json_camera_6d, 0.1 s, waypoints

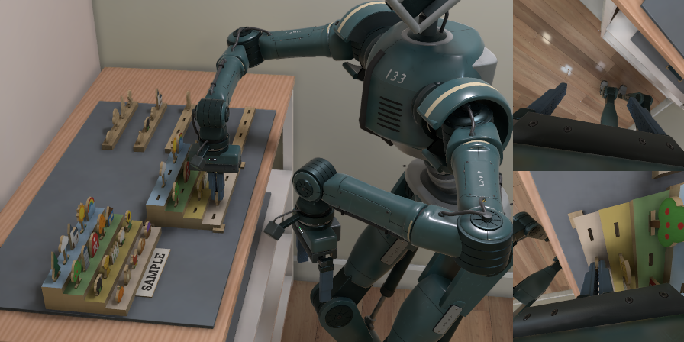R -89 52 1957, 3 85 53, -99 -6 15, 4. L 105 191 1575, 2 85 53, -29 -50 82, 110. Base. Camera 1129, -2 -85 -53
{"right": {"position": [-0.089, 0.052, 1.957], "rotation": [-0.155, 0.526, -0.836, -0.987, -0.056, 0.148], "gripper": 0.004}, "left": {"position": [0.105, 0.191, 1.575], "rotation": [-0.958, 0.171, -0.230, -0.286, -0.502, 0.816], "gripper": 0.110}, "base": [0.000, 0.000, 0.000]}

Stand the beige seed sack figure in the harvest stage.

{"right": {"position": [-0.089, 0.054, 1.959], "rotation": [-0.154, 0.527, -0.836, -0.988, -0.056, 0.147], "gripper": 0.000}, "left": {"position": [0.105, 0.191, 1.575], "rotation": [-0.958, 0.171, -0.231, -0.286, -0.502, 0.816], "gripper": 0.110}, "base": [0.000, 0.001, 0.001]}
